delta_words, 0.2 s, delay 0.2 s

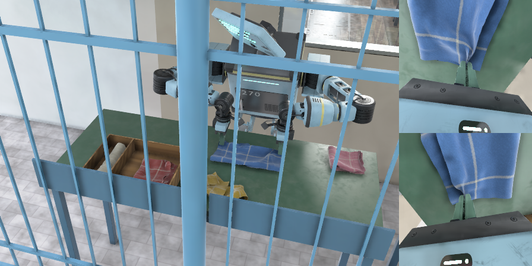R 105 1136 1547, -1 100 -1, -27 -2 -96, 2. L 362 1138 1477, -1 100 -1, 27 1 96, 2. Base. Camera 1170, 0 58 82, 100 0 0

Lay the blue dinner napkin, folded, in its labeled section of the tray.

R right 3 down 7 away 11 tipaway 1 close 2 L right 3 down 6 away 10 tipaway 1 close 2 B500500500
